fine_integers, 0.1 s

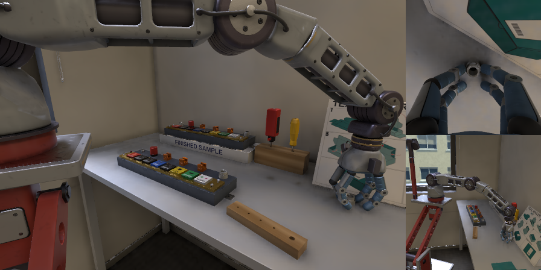R 42 -743 17, 1 0 -100, -52 -85 0, 25, tips 18 -20 147, 18 20 147, -18 21 146, -18 -22 147. Camera -221 -188 324, 88 -39 -25, -41 -91 -1
4177,-74337,1663,-30237,8459,-85,2483,1834,-2033,14688,1842,2050,14695,-1842,2140,14645,-1842,-2165,14666

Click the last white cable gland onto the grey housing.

4179,-74328,1666,-30237,8461,-86,1758,1834,-1767,14647,1842,1785,14655,-1842,1374,14640,-1842,-1385,14661
